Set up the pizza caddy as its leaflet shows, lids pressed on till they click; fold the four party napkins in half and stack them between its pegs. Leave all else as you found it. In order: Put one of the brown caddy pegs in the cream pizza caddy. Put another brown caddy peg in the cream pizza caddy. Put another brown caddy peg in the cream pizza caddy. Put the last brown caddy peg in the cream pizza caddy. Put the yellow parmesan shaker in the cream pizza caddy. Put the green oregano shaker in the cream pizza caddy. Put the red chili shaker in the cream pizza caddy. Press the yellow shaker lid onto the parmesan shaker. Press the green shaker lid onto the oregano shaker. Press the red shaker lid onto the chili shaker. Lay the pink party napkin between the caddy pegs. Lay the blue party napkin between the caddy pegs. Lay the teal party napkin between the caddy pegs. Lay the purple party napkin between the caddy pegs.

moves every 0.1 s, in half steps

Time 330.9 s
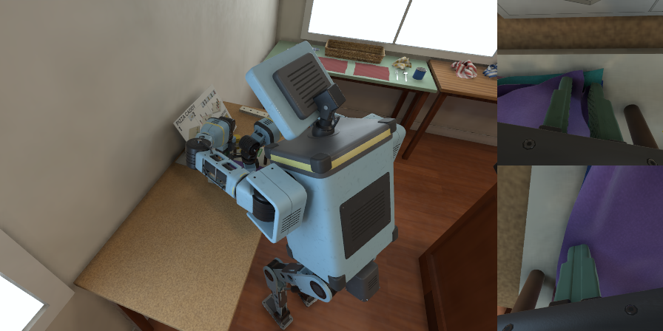C544 R505725460500600500484500599000e566656505 L474726494496600493554508584019e458654426

L501506504497500502500
hold
L501506502498500501500
L500506500
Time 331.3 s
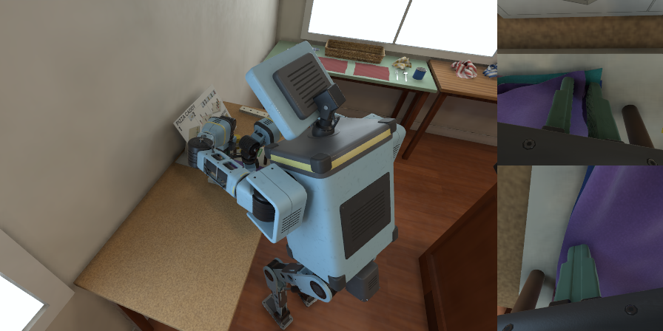C544 R505725460500600500484500599000e566656505 L474726495495600492554510584016e459654427

hold
hold
L500506500510500493500
L500504500521500485500
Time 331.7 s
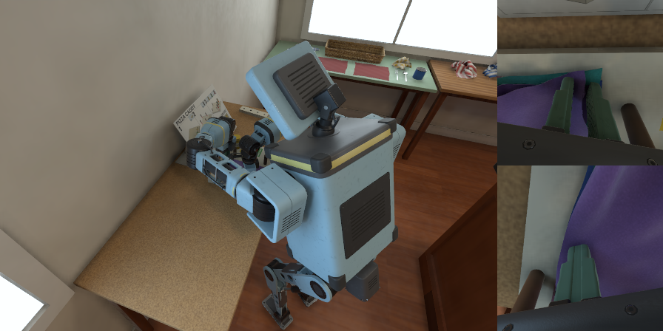C544 R505725460500600500484500599000e566656505 L475726495498600497554504584016e457654426

L499502498527500483500
L499502498527500483504
R501504502 L501502502523500483500
L501502502518500487505
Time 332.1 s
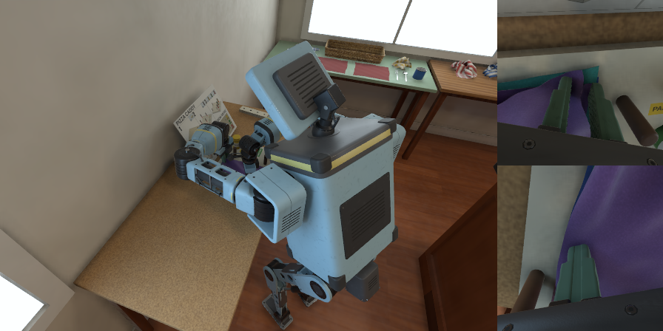C544 R505725460500600500484500599000e566656505 L475725495510598515553482583024e449656415

L502504503511500492500
L500506503503500498504e498498497
L502506503
hold
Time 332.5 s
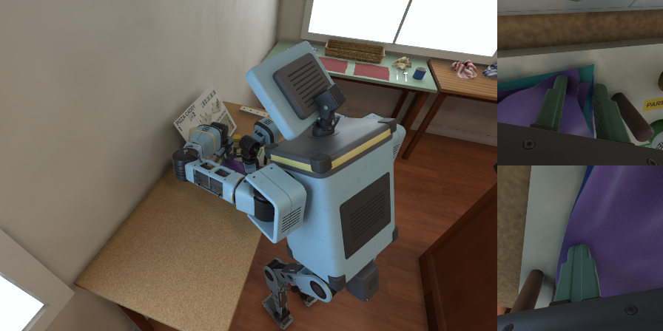C544 R505725460500600500484500599000e566656505 L475725496512598518553479582028e448656414

L501506502
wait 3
R500498500 L500500500
R500490500 L500492500
R498480501 L500482500
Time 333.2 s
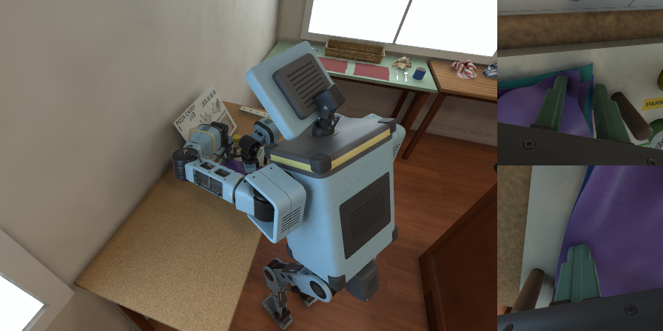C544 R505724460501600500484500599000e566656505 L475724496512598518553479582029e448656414

R500474500 L500474500
R502468499 L500468500
R499462498e502472503 L500462500
R502454499500502500500 L496454495498498501500
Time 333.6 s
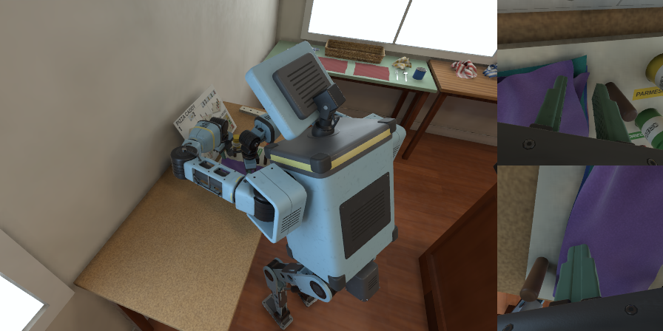C544 R505717460500600500484500599000e566652506 L475717496512598518553478582029e447652413

R506452498500506500510 L494450489496494501500
R515462497500514500509 L492462479494490502500
R524474492500522500508 L490474470491488504500
R527480493500526500500 L489480468489488506500
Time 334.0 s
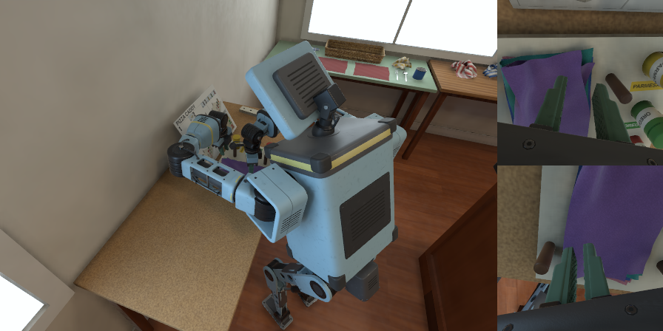C544 R508708459500600500494500600014e568647508 L474708492509599515548483586029e446647411

R528480494500526500506 L488480467489488506500e493474488
R530480493500526500500 L488480467489488506500
R528480491500526500505 L489480468489488506500
R527482493500526500500 L489484468489488506500
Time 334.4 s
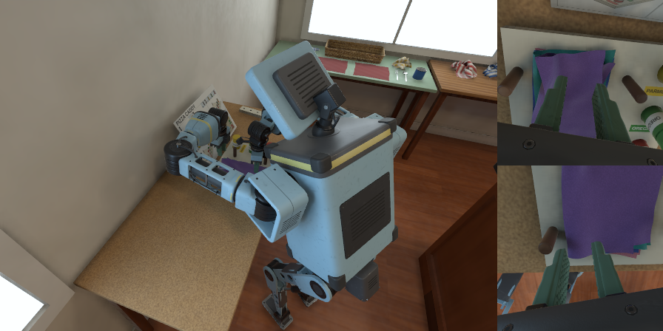C544 R514704458500600500514500599025e571644510 L471704484504600507540492591029e444643408

R524484495499524498503 L489484471491488504500
R521486495499518498500 L492486476492490503500
R516488495500514500500 L494488482494492502500
R510492497500510500500 L495492486494496502500
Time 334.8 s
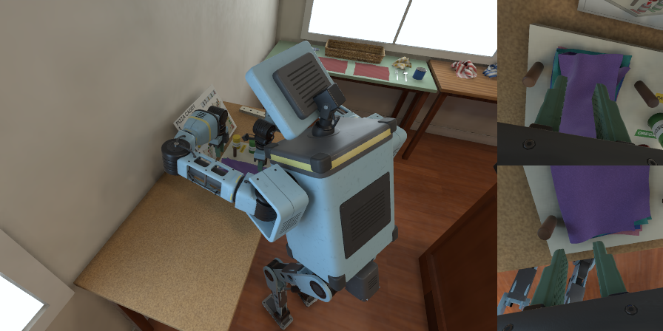C544 R519701457500600500529500596028e574642512 L469701479501600502533498594029e443640406

R507494500500506500500 L497494492496498501500
R504498499500504500500 L498498497
R502500499500502500503
hold
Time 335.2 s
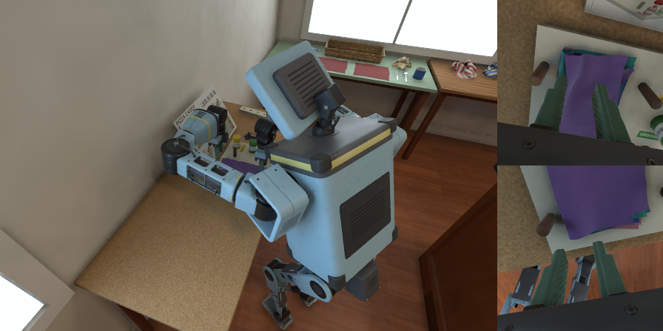C544 R520700457500600500532500595031e574642512 L469700478500600500532500595029e443640406

hold
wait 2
R502506503
R505512506500500500504
R510520513499502498500
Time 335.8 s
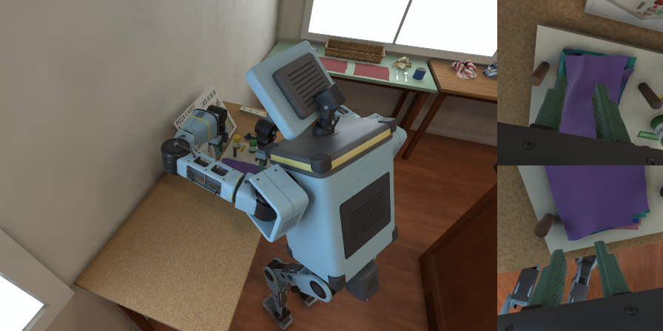C544 R520701457500600500532500595032e575642512 L469700478500600500532500595029e443640406

R513528518499502498509
R517538523498504501500
R517544527498504501506
R520548530498504501500
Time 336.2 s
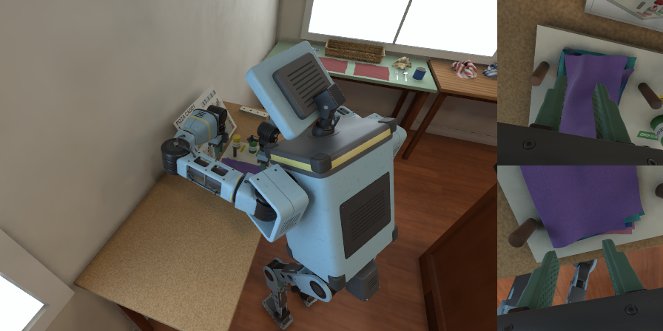C544 R524709462500600499535501594047e580647515 L469700478500600500532500595029e443640406

R521548529498504501503
R517544523500504500500
R512538516
R506532508500502500500
